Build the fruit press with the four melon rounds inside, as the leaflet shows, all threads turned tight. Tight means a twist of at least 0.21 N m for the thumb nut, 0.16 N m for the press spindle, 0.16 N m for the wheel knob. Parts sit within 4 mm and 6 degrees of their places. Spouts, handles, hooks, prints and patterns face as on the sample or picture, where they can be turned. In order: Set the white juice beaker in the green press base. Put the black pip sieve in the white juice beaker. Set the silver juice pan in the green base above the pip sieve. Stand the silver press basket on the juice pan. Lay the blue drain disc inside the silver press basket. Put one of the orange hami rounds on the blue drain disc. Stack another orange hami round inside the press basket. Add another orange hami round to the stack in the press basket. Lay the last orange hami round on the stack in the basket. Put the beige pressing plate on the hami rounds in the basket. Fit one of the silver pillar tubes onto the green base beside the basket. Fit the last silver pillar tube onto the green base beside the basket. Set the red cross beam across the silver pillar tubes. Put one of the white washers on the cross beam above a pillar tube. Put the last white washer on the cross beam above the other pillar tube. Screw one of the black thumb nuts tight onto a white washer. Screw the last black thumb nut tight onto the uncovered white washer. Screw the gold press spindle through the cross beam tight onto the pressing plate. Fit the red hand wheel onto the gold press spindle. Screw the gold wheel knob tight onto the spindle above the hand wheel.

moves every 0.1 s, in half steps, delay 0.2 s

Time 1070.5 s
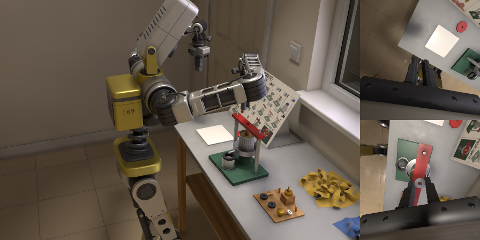C528 R569697643498600501564500577023e564639573 L524688723500600500562500421012e460657745

R495516514503496500500e498498513
R500506503500498500500e498494503
hold
R500500500
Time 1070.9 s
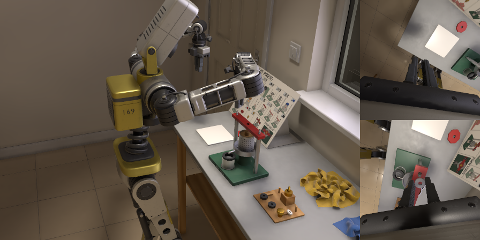C528 R566700650498600502560499580023e563640577 L524688723500600500562500421012e460657745

R500502500
R496510502
R494520505
R494522505
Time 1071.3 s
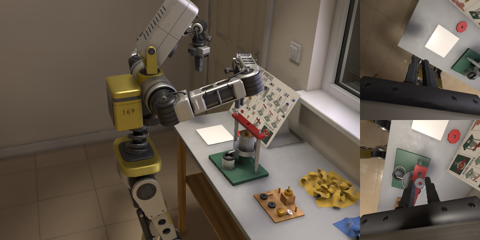C528 R566701650498600502560499580023e564640577 L524688723500600500562500421012e460657745

R495520504
R497512500
hold
hold
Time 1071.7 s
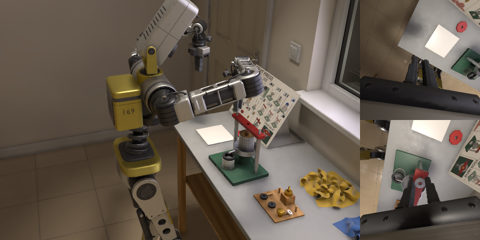C528 R565705651498600502560500580023e564642578 L524688723500600500562500421012e460657745

hold
R500502500
R502506501
R500510500
R500510500
R500498500
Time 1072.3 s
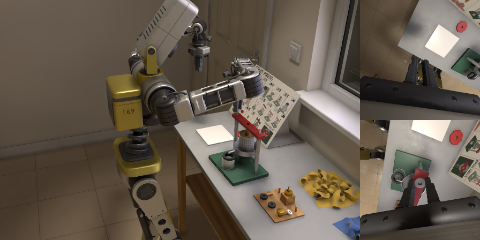C528 R565706651498600502560499580023e564643578 L524688723500600500562500421012e460657745

hold
hold
hold
hold
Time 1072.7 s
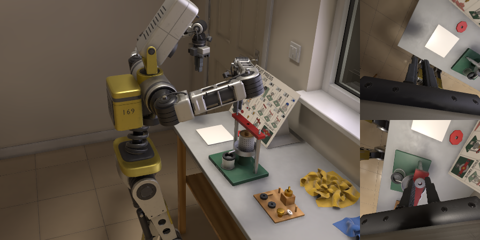C528 R565706651498600502560499580023e564642578 L524688723500600500562500421012e460657745

hold
R501486498
R504474498
R505472496
R506478495
R505488496
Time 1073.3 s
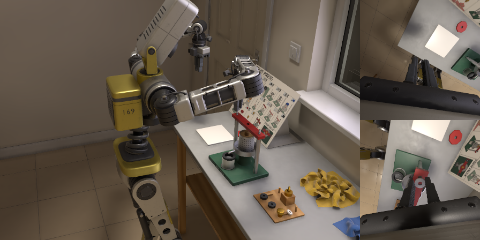C528 R566702651498600502560499580023e564641577 L524688723500600500562500421012e460657745

hold
R500500500
hold
R500502500
R496510502
R492520504497500500500
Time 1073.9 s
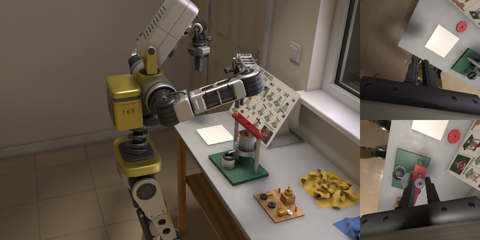C528 R566700650498600502560499580023e564640577 L524688723500600500562500421012e460657745

R494524505
R496520505
R499512502
hold
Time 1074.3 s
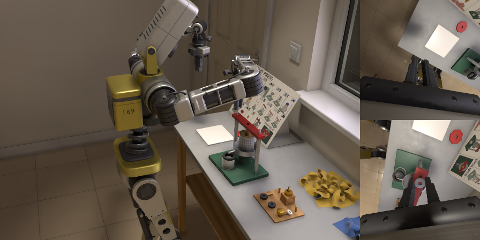C528 R565704651498600501560501580023e564642579 L524688723500600500562500421012e460657745

hold
hold
R500502500
R500506500
R500508500
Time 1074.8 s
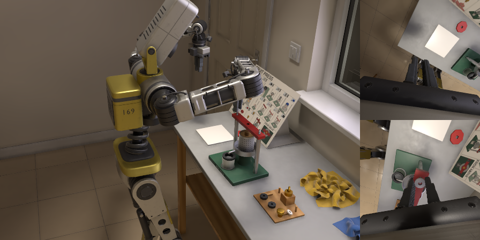C528 R565706651498600501560500580023e564642579 L524688723500600500562500421012e460657745

R500510500
R500510500
R500510500
R500510500
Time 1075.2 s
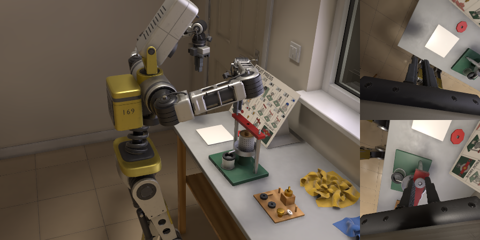C528 R565708651498600501560500580023e564643579 L524688723500600500562500421012e460657745

R500510500
R500510500
R500508500
R500506500
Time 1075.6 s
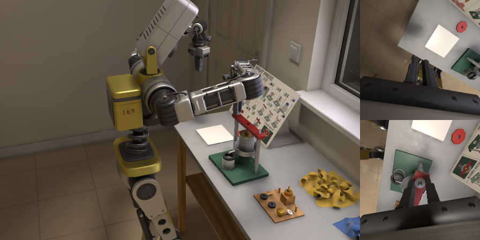C528 R565710651498600501560501580023e564645579 L524688723500600500562500421012e460657745

hold
hold
hold
R500500500500500500511
hold
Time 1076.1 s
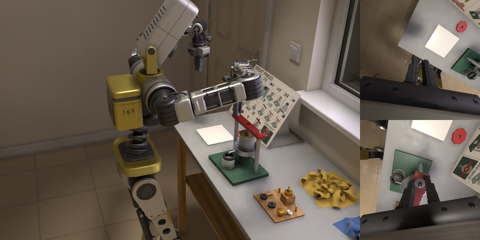C528 R565710651498600501560500580023e564645579 L524688723500600500562500421012e460657745

hold
hold
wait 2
R500480500
R501460498500502500500
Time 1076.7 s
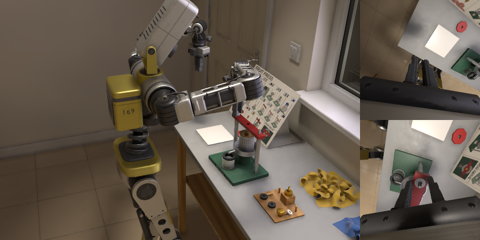C528 R565710651498600501560501580034e564645579 L524688723500600500562500421012e460657745

R506458495499508502500
R517470490500516503500
R544488477499530504500
R567504462498542506500
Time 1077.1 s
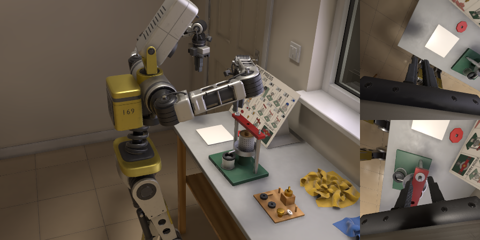C528 R567703650497600501565501576034e564642577 L524688723500600500562500421012e460657745

R584516452498550506500
R591522449498552506500
R592526448498552506500
R592530448496550505500
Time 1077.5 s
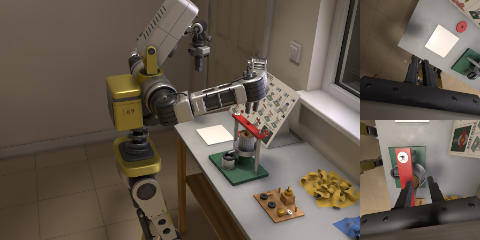C528 R584705640493600502587506549034e565645571 L524688723500600500562500421012e460657745

R590530447495550506500
R588530443495552506500
R581532435494552505500
R573534429494554505500
